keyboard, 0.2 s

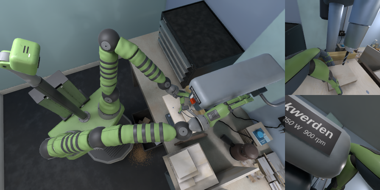R 384 616 211, 86 40 32, 38 -91 15, 118, tips 15 -28 141, 23 111 143, 6 110 144. L 271 941 302, 22 79 -57, -94 0 -35, 71, tips 16 3 145, 23 -82 144, 7 -82 144. Camera 2145, -1 92 39, 100 1 0

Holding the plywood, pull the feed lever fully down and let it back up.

L> x15
